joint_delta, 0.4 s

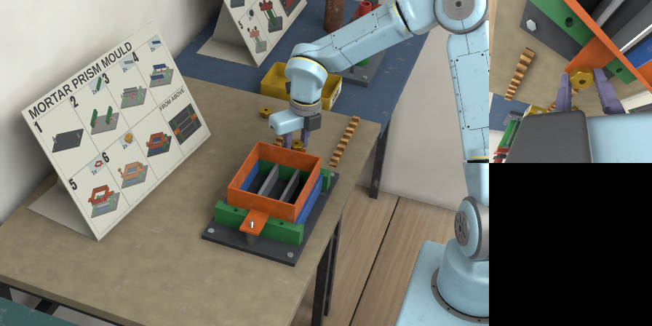R joints 62 37 58 112 -56 62 -142, 487 -164 877, 1 0 -100, 63 78 0, 32. Torso joints 414. Camera 102 1130 1893, 29 -72 -63, -92 -39 2

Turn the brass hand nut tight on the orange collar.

R451457423515579453854490
